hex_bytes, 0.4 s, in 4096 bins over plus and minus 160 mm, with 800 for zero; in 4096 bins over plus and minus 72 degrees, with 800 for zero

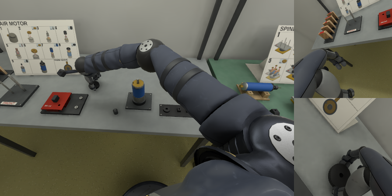R -307 515 537, 0 100 0, -33 0 94, 53, tips 15 11 124, 24 79 125, 6 80 125, -10 41 62, -21 39 56. L -568 307 29, 1 100 0, 52 0 -85, 56, tips 15 -11 124, 24 -82 126, 7 -82 125, -10 -41 66, -21 -39 59. Base. Head -31 50. Camera 529, 0 76 64, 100 0 0

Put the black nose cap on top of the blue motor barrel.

7D77D25BC8017FF7D69AE80480F7F98008008008008008008028047DC7F98027E48008008008008008006B6800800800800800800800800800800800800800800800800800800800800
